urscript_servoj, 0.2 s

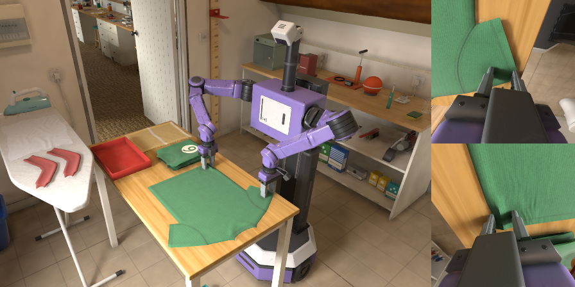R joints 97 51 66 120 -71 -85 5, 414 -165 814, 0 1 -100, 100 -1 0, 37. L joints 130 42 31 137 -75 -58 5, 331 182 814, 0 0 -100, -100 2 0, 40. Torso joints 700. Base. Camera 1245 968 1763, -53 -68 -50, -79 61 0
servoj([1.6971, 0.8839, 1.1530, 2.0973, -1.2365, -1.4800, 0.0816]) # right
rq_move(153) # right
servoj([2.2608, 0.7375, 0.5419, 2.3980, -1.3051, -1.0117, 0.0823]) # left
rq_move(148) # left
set_torso([0.700])
set_base([0.000, 0.000, 0.0000])

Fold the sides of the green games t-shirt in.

servoj([1.6918, 0.8704, 1.1522, 2.0752, -1.2232, -1.4823, 0.0711]) # right
rq_move(167) # right
servoj([2.2533, 0.7344, 0.5430, 2.3881, -1.3059, -1.0085, 0.0766]) # left
rq_move(167) # left
